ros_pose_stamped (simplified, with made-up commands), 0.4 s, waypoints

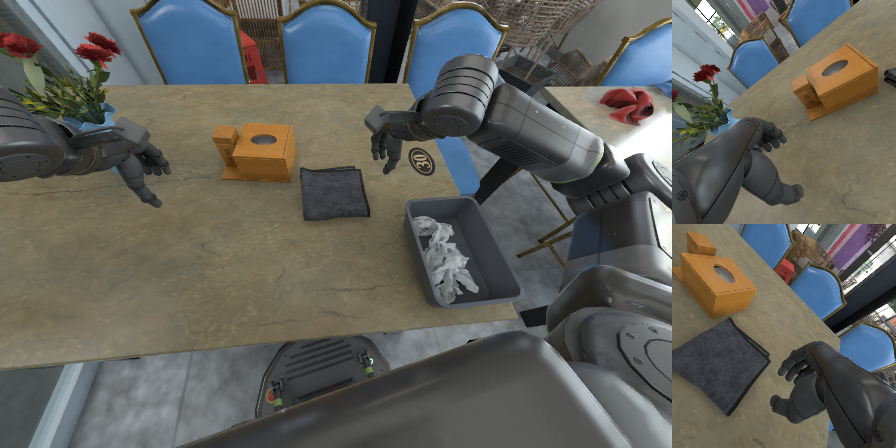R 466 -239 147, -1 0 -100, 100 0 -1, 30, tips 15 24 124, 21 69 125, 4 69 125, -13 69 122, -28 71 109. L 506 217 152, 0 0 -100, -100 6 0, 67, tips 15 -6 124, 21 -88 126, 4 -87 125, -13 -89 121, -27 -87 110. Base. Camera 138 -21 499, 48 -18 -86, -27 -96 4
right_pose: {position: {x: 0.4661, y: -0.2385, z: 0.1471}, orientation: {x: -0.706, y: -0.708, z: 0.003, w: 0.006}}
right_gripper: {position: 0.0300}
right_thumb: {thumb_x: 0.0150, thumb_y: 0.0240, thumb_z: 0.1240}
right_index: {index_x: 0.0210, index_y: 0.0692, index_z: 0.1251}
right_middle: {middle_x: 0.0039, middle_y: 0.0689, middle_z: 0.1249}
right_ring: {ring_x: -0.0129, ring_y: 0.0692, ring_z: 0.1217}
right_little: {little_x: -0.0277, little_y: 0.0714, little_z: 0.1094}
left_pose: {position: {x: 0.5055, y: 0.2165, z: 0.1521}, orientation: {x: 0.687, y: -0.727, z: 0.002, w: 0.001}}
left_gripper: {position: 0.0668}
left_thumb: {thumb_x: 0.0153, thumb_y: -0.0058, thumb_z: 0.1245}
left_index: {index_x: 0.0209, index_y: -0.0879, index_z: 0.1256}
left_middle: {middle_x: 0.0037, middle_y: -0.0873, middle_z: 0.1251}
left_ring: {ring_x: -0.0126, ring_y: -0.0886, ring_z: 0.1215}
left_little: {little_x: -0.0270, little_y: -0.0866, little_z: 0.1099}
base: {forward: 0.0000, left: 0.0000, turn_left: 0.000}

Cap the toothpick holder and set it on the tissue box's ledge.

right_pose: {position: {x: 0.4663, y: -0.2383, z: 0.1469}, orientation: {x: -0.706, y: -0.708, z: 0.003, w: 0.005}}
right_gripper: {position: 0.0299}
right_thumb: {thumb_x: 0.0151, thumb_y: 0.0239, thumb_z: 0.1240}
right_index: {index_x: 0.0210, index_y: 0.0688, index_z: 0.1251}
right_middle: {middle_x: 0.0039, middle_y: 0.0684, middle_z: 0.1249}
right_ring: {ring_x: -0.0128, ring_y: 0.0694, ring_z: 0.1217}
right_little: {little_x: -0.0276, little_y: 0.0716, little_z: 0.1094}
left_pose: {position: {x: 0.4683, y: 0.2398, z: 0.1495}, orientation: {x: 0.708, y: -0.706, z: -0.001, w: 0.003}}
left_gripper: {position: 0.0667}
left_thumb: {thumb_x: 0.0152, thumb_y: -0.0061, thumb_z: 0.1245}
left_index: {index_x: 0.0209, index_y: -0.0882, index_z: 0.1255}
left_middle: {middle_x: 0.0037, middle_y: -0.0875, middle_z: 0.1251}
left_ring: {ring_x: -0.0126, ring_y: -0.0887, ring_z: 0.1215}
left_little: {little_x: -0.0278, little_y: -0.0908, little_z: 0.1086}
base: {forward: 0.0001, left: 0.0001, turn_left: 0.000}
